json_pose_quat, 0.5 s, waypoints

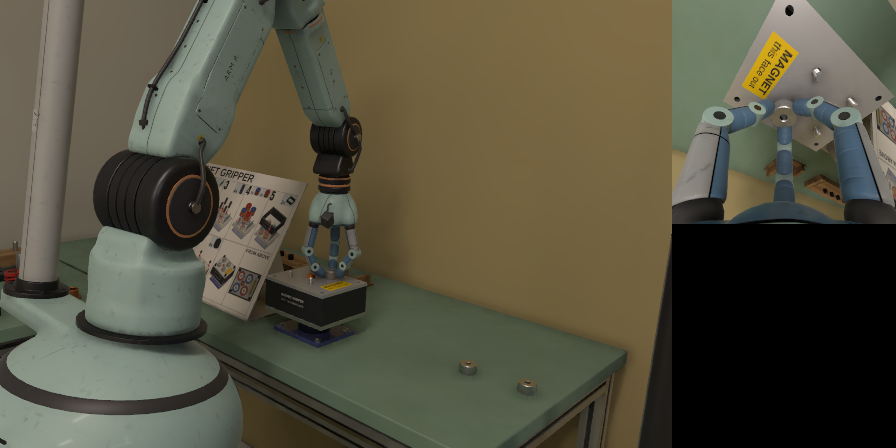R 390 76 124, 1 0 -100, -11 99 0, 24, tips 0 -20 146, 17 9 146, -17 10 146. Base. Camera -478 -728 472, 72 66 -22, 68 -73 5
{"arm": {"position": [0.390, 0.076, 0.124], "rotation": [0.006, -0.056, 0.998, -0.001], "gripper": 0.024, "thumb": [0.000, -0.020, 0.146], "index": [0.017, 0.009, 0.146], "middle": [-0.017, 0.010, 0.146]}, "base": [0.000, 0.000, 0.000]}

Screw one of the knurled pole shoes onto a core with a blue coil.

{"arm": {"position": [0.389, 0.075, 0.124], "rotation": [0.005, 0.191, 0.982, 0.002], "gripper": 0.008, "thumb": [0.000, -0.010, 0.141], "index": [0.002, 0.003, 0.138], "middle": [-0.003, 0.000, 0.138]}}
